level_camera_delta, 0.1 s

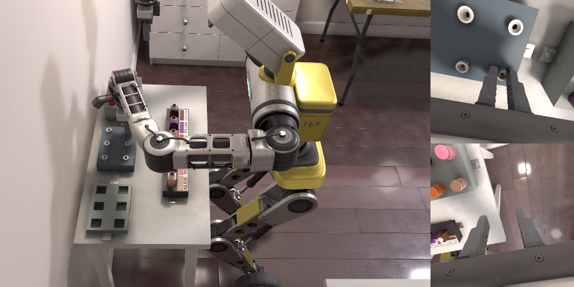R -160 949 1277, 0 100 0, -3 0 100, 40. L -194 1101 971, 0 100 0, -3 0 100, 15. Base. Camera 1153, 6 76 64, 100 -8 0

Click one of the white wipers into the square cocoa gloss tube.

R500500500500500500500 L500497501500500500485 B500500500
